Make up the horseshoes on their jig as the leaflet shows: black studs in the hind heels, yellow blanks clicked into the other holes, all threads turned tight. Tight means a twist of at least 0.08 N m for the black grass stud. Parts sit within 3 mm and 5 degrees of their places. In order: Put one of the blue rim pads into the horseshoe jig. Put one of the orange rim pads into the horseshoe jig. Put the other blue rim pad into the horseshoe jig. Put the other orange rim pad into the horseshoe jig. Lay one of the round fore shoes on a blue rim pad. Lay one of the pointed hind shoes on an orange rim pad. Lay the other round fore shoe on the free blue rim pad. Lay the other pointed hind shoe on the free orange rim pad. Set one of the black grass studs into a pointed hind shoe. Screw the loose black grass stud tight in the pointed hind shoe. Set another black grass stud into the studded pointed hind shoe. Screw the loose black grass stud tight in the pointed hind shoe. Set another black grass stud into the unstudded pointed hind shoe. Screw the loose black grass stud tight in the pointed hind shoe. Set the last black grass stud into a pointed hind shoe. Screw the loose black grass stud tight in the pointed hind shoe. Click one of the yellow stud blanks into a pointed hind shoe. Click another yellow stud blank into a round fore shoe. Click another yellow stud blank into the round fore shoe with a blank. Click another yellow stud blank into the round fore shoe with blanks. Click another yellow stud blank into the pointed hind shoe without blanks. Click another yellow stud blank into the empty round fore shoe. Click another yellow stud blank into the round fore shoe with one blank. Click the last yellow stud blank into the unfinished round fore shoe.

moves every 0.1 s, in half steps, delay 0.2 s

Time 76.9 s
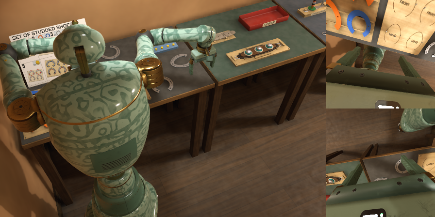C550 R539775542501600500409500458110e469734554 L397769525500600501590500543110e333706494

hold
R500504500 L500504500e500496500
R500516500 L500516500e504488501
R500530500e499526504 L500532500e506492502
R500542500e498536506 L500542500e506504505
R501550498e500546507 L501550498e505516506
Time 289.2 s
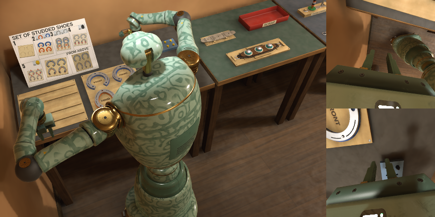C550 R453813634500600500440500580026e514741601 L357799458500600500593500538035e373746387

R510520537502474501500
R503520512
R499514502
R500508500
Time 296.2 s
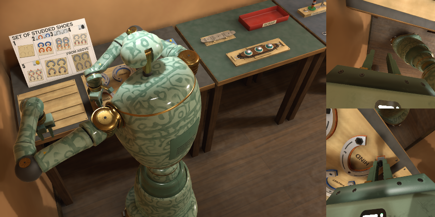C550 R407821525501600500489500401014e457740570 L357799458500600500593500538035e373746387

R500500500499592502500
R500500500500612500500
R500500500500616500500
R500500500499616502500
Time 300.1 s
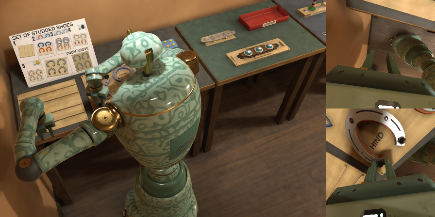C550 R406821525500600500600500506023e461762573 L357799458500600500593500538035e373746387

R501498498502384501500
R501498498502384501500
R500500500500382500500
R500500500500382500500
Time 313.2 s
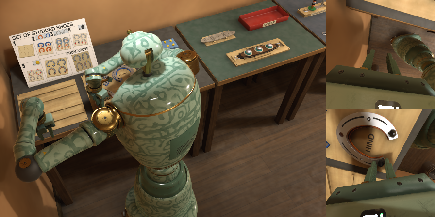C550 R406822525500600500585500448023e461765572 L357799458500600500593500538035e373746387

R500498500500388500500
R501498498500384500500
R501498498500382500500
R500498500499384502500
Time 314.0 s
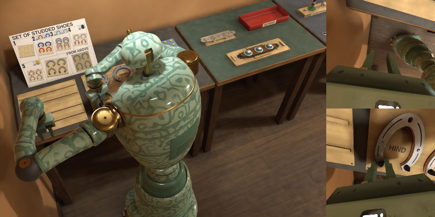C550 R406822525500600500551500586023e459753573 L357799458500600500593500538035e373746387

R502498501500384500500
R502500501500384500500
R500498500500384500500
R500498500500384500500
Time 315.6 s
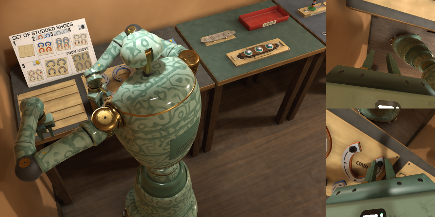C550 R406822525501600500479500402023e456736568 L357799458500600500593500538035e373745387

R501500498500496500500
hold
hold
R502498501
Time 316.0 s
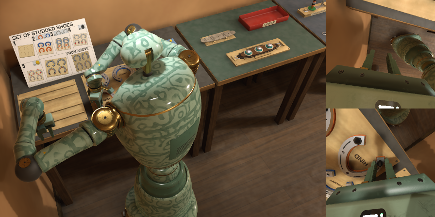C550 R406822525500600500491500400023e456735567 L357799458500600500593500538035e373745387

R502498501500500500485
hold
hold
hold
R500500500500526500500
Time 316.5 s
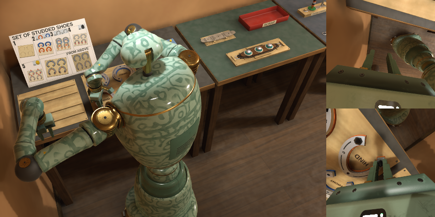C550 R407822525500600500491500400014e456735567 L357799458500600500593500538035e373745387

R500500500500572500494e502514507
R501500498500606500500
R501500498500616500500
R501500498499616502500
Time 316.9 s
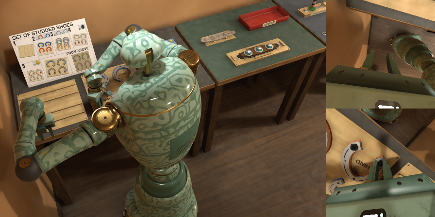C550 R406822525501600500438501421013e456737568 L357799458500600500593500538035e373746387

R501500498497616500500
R500500500498616499500
R500500500498616499500
R500500500499616502500
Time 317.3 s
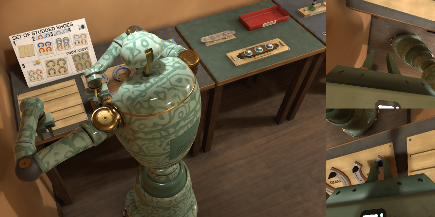C550 R406822525501600500401501485013e457740569 L357799458500600500593500538035e373746387

R501500498500618500500
R501500498500618500500e507526508
R501500498499616502500
R500500500497616500500
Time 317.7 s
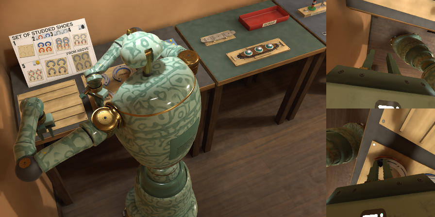C550 R406822525500600500433500575013e457744571 L357799458500600500593500538035e373746387

R500500500498616499500
R500500500500616500500
R503500500500616500500
R503500500500618500500
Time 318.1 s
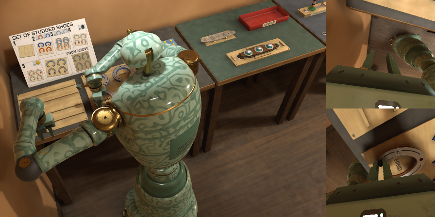C550 R406822525500600500514500599013e459749572 L357799458500600500593500538035e373745387

R503500500498616499500
R500500500498616499500
R500500500500616500500
R501500498500616500500
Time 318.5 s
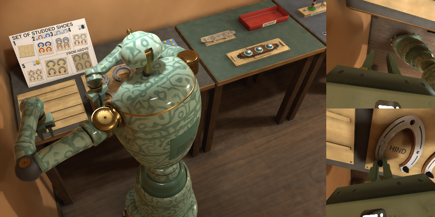C550 R406822525500600500579500562013e460755573 L357799458500600500593500538035e373745387

R501500498499616502500e507538500
R500500500499616502500
R502500501498618499500
R500500500498592499500
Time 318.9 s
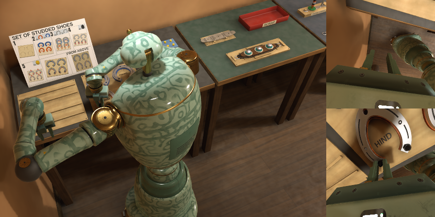C550 R406822525500600500598501480013e461762572 L357799458500600500593500538035e373746387

R500500500500544500500
hold
hold
R503500500
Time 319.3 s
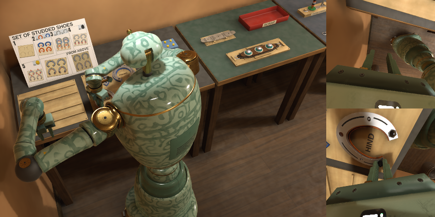C550 R406822525500600500581500442013e461765572 L357799458500600500593500538035e373746387

hold
R503500500500500500510
hold
R500500500
hold
R500498500500474500500
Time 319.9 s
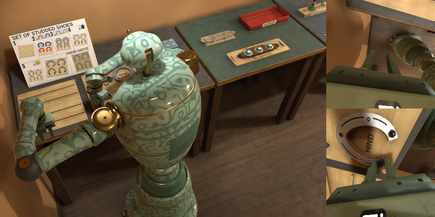C550 R406822525500600500581500442023e461765572 L357799458500600500593500538035e373746387

R501498498500428500500
R501498498500394500500
R500500500500384500500
R500500500500384500500
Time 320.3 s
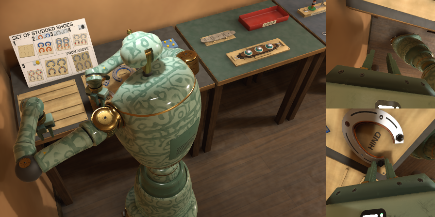C550 R406822525500600500600500495023e461761572 L357799458500600500593500538035e373746387

R500498500499384502500
R501496498499384502500
R501498498502384501500
R501500498502384501500
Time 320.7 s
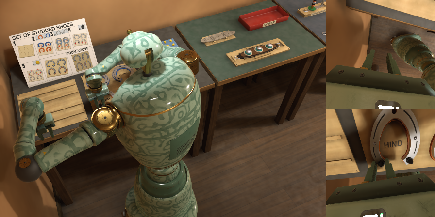C550 R406822525500600500568501573023e460754573 L357799458500600500593500538035e373746387

R500498500500384500500
R500498500500384500500e497482498
R500498500500384500500
R500498500500384500500
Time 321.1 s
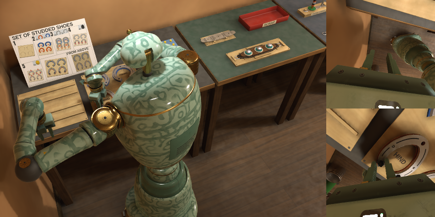C550 R406822525500600499498501600023e458749572 L357799458500600500593500538035e373746387

R500498500500384500500
R501500498502384501500
R503500500502384501500
R503498500500384500500
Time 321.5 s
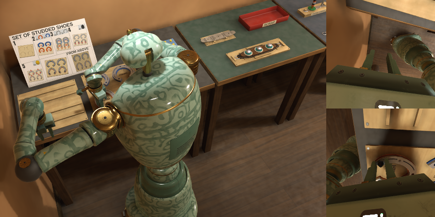C550 R406822525500600500416500554023e457744571 L357799458500600500593500538035e373746387

R500498500500382500500
R500500500500384500500
R500498500500384500500
R500498500500384500500
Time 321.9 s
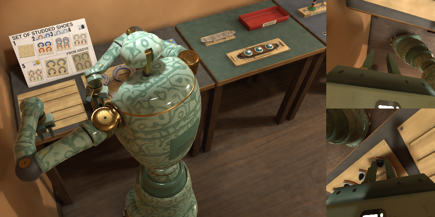C550 R406822525500600500404500471023e457740569 L357799458500600500593500538035e373746387

R501498498500384500500
R503498500502384501500
R502500501502382501500
R500498500500408500500
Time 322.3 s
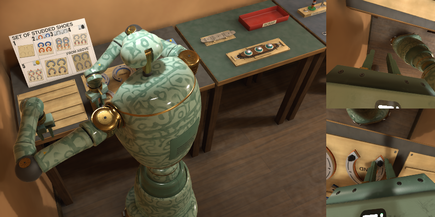C550 R407822525500600500461500408023e456736568 L357799458500600500593500538035e373746387

R500498500501456498500
hold
R501500498500500500500
hold
